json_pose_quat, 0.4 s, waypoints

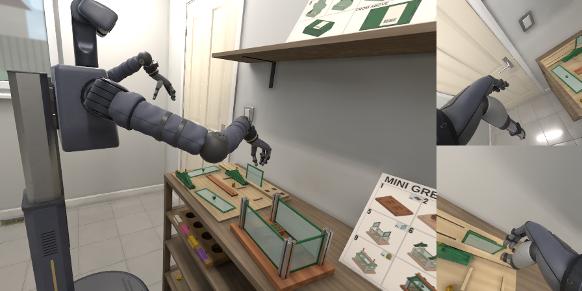R 693 -283 146, 7 -3 -100, 97 -24 8, 14, tips 14 32 125, 24 61 126, 6 61 125, -10 40 66, -22 40 60. L 456 259 388, 0 0 -100, -100 0 0, 96, tips 15 12 123, 21 -106 124, 4 -106 125, -13 -107 122, -28 -104 102. Base. Camera -79 -930 484, 60 75 -26, 79 -61 8
{"right": {"position": [0.693, -0.283, 0.146], "rotation": [0.033, 0.786, 0.617, 0.021], "gripper": 0.014, "thumb": [0.014, 0.032, 0.125], "index": [0.024, 0.061, 0.126], "middle": [0.006, 0.061, 0.125], "ring": [-0.010, 0.040, 0.066], "little": [-0.022, 0.040, 0.060]}, "left": {"position": [0.456, 0.259, 0.388], "rotation": [0.000, -0.707, 0.707, 0.000], "gripper": 0.096, "thumb": [0.015, 0.012, 0.123], "index": [0.021, -0.106, 0.124], "middle": [0.004, -0.106, 0.125], "ring": [-0.013, -0.107, 0.122], "little": [-0.028, -0.104, 0.102]}, "base": [0.000, 0.000, 0.000]}

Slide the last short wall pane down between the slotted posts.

{"right": {"position": [0.719, -0.242, 0.131], "rotation": [0.031, 0.738, 0.674, 0.026], "thumb": [0.015, 0.032, 0.125], "middle": [0.006, 0.060, 0.125], "little": [-0.021, 0.039, 0.059]}, "base": [0.000, 0.000, -0.001]}
